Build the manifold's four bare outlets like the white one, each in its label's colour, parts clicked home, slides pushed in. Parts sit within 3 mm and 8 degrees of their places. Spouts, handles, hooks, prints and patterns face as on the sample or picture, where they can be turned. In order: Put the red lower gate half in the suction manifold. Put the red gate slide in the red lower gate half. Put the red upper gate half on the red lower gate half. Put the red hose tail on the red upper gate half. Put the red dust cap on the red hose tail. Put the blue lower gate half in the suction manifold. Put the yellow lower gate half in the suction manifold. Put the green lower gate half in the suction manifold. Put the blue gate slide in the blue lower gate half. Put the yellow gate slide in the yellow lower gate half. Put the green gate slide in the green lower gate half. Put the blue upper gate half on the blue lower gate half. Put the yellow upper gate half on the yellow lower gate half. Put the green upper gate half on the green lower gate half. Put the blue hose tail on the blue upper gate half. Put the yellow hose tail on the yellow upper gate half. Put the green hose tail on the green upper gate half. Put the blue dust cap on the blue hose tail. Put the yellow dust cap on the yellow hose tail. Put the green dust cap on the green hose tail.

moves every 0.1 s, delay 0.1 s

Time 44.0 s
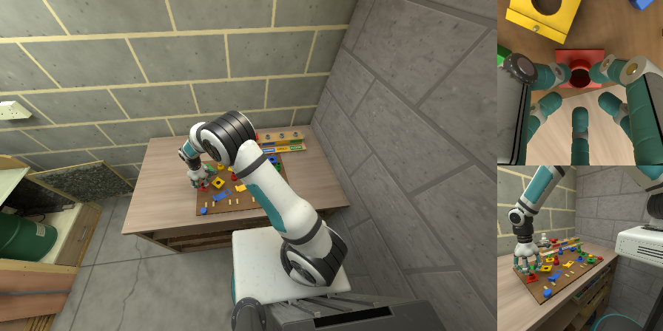C554 R433701369500600500409500459040t500472647i526492646m516522647r484522647l474491647e486566320 E493554

R500517499
R501509499
hold
hold
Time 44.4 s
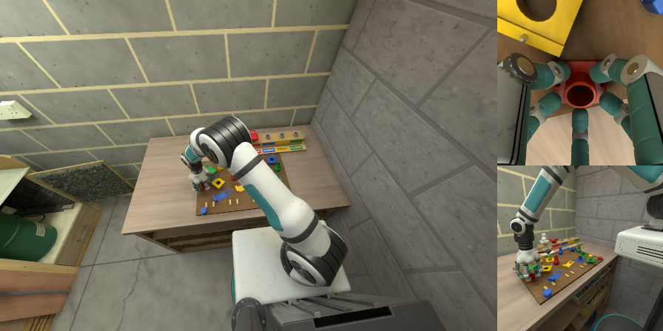C554 R433706369500600500409500459041t500471647i527492647m517523647r483523647l473491647e485569321 E493554

hold
R501499499t500504500i497501500m498497500r502497500l504501500
Rt500506500i495501500m497496500r503496500l505502500
Rt500506500m497496500r503496500l505502500
Rt500506500i495501500m497496500r503496500l506502500
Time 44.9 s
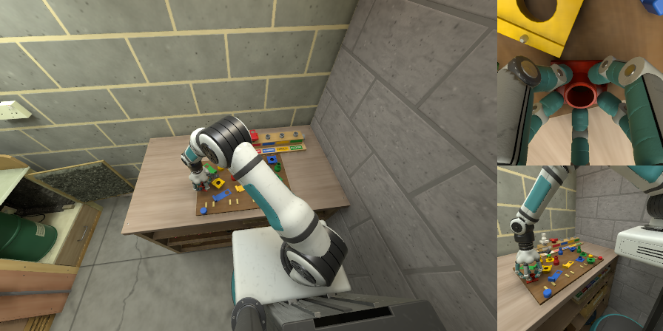C554 R433706369500600500409500459032t500476647i523492647m515520647r486520647l477493647e485569321 E493554

Rt500506500i495502500m497496500r503496500l506502500
Rt500501500i495502500m497496500r502498500l506502500
Rt500507497i492503496m495493496r505493496l509502496
Rt500517490i478507486m486481486r514481486l522507485
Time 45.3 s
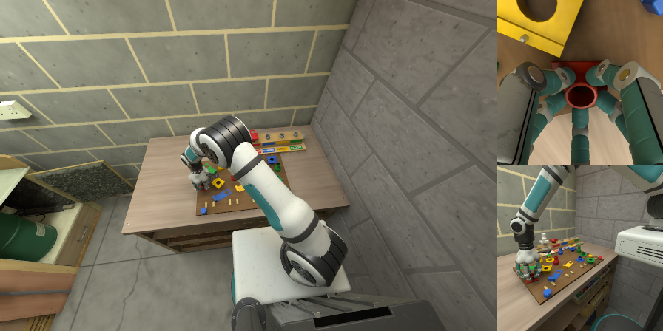C554 R433706369500600500409500459028t500479648i521493648m513518648r487518647l480494648e485569321 E493554

Rt500526483i467510475m479472474r520472475l533510473
Rt500527482i465511473m478470473r522471473l535511472
R501494499t500526483m478471473l533511474
R501487499t500525483i466510474r521472475
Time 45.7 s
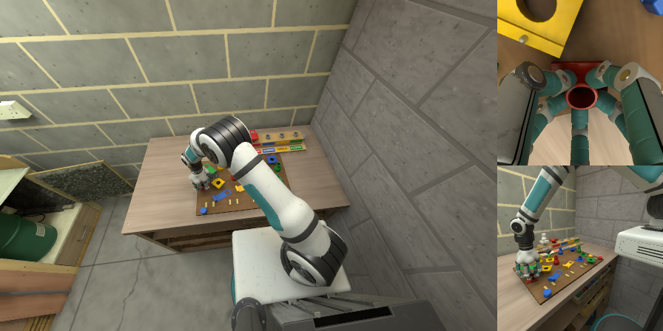C554 R434705369500600500409500459025t500481646i520494646m513517646r488516646l482494646e485568321 E493554

R504477503500501500500
R509466509500504500500
R516460516500508500500
R523461523500512500500
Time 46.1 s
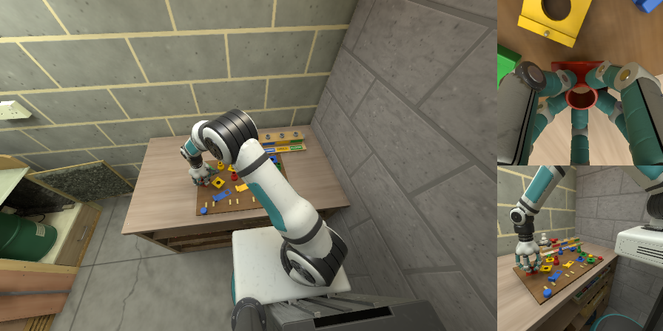C554 R437692373500600500407500464025t500481646i520494646m513517646r488516646l482495646e491561320 E493554

R528464528500514500500
R530468531500514500500
R531471533500515500500
R532473534500515500500i465509473r522473475
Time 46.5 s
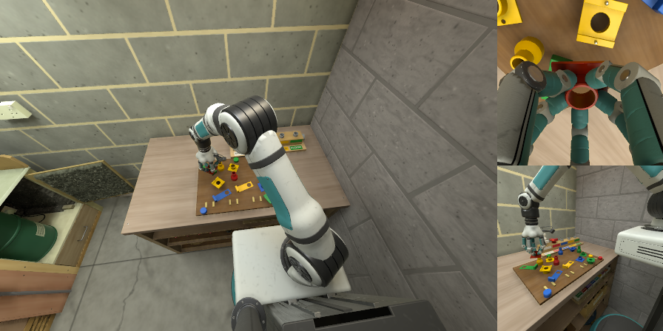C554 R450678387499600500401499486025t500481646i520494646m513517646r488516646l482495646e500555322 E493554

R534475535500515499500
R534477536500516499500
R534479536501516500500
R535481536501516500500
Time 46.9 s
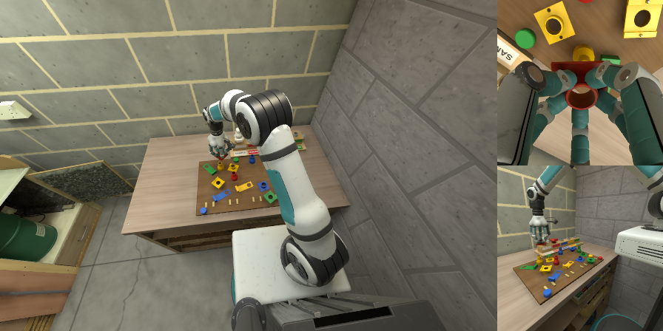C554 R464668403500600500401500510025t500481646i520494646m513517646r488517646l482495646e508554326 E493554

R536483536500516500500
R536485537500516500500
R536488538500516500500
R536490538500517499500
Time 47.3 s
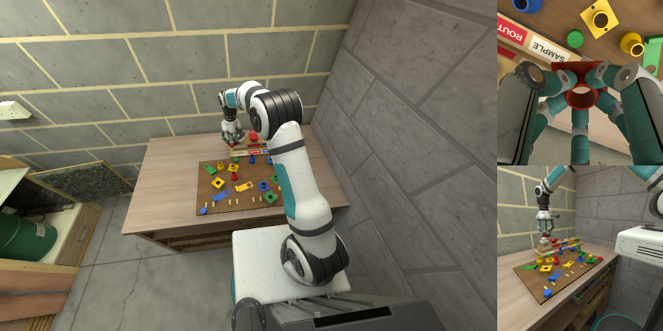C554 R480662420499600500406500534025t500481646i520494646m513517646r488517646l482495646e515558333 E493554

R537493538501517499500
R537497538501517500500
R537503537500516500500
R536511537500516500500
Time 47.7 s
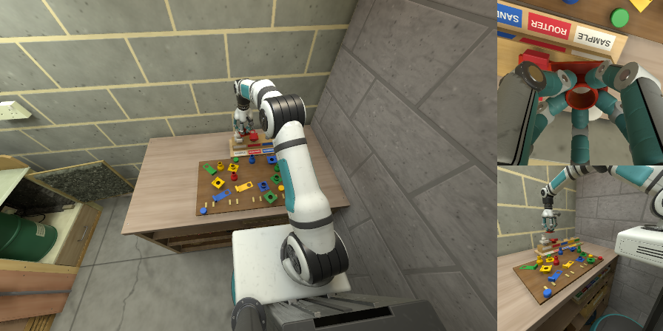C554 R496661437500600499418500557025t500481646i520494646m513517646r488517646l482495646e521569343 E493554

R530519532501514500500
R522527522501511500500
R514527513501508500500i465508473m477471472r523474476
R507522505501504500500
